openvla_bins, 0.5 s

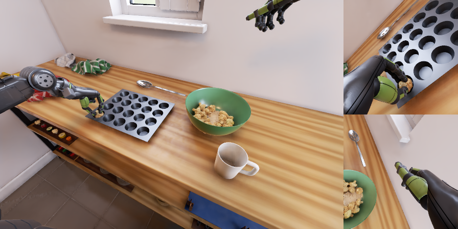R 288 -233 410, 0 75 67, -25 -64 72, 0, tips 64 96 80, 23 81 105, 5 84 111, -13 78 105, -32 69 91. L -323 -13 602, -1 75 67, -53 56 -63, 11, tips 15 -35 124, 24 -56 125, 6 -64 126, -10 -43 56, -22 -42 51. Base. Head 15 42. Camera 437, 0 -74 -67

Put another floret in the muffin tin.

128 128 128 128 128 128 0 128 128 128 128 128 128 128 128 128 128 128 128 128 128 128 144 114 116 130 138 137 63 128 130 128 128 124 128 129 130 128 128 129 132 129 130 132 128 128 128 128 128
